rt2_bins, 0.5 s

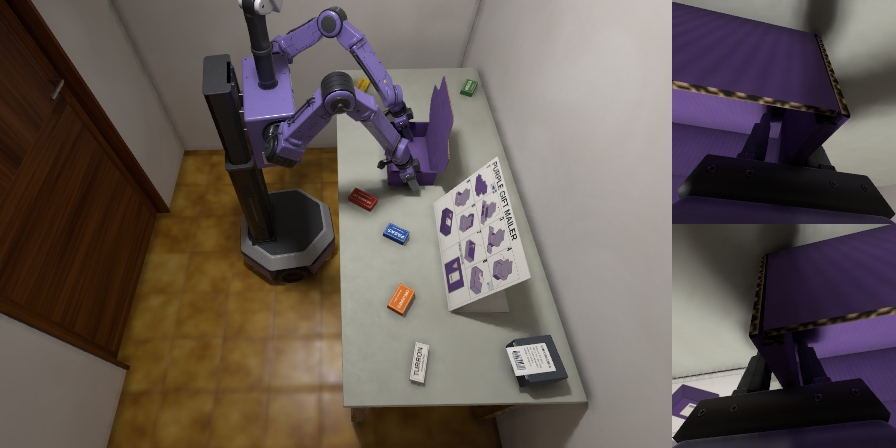R 544 -275 26, 43 -8 -90, 18 98 0, 38. L 588 -15 27, 43 -8 -90, 18 98 0, 37. Base. Camera 113 -1143 1193, 7 53 -85, 99 -16 -1

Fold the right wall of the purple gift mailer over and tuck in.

0 125 129 141 129 130 128 153 126 129 139 129 130 128 153 128 128 128
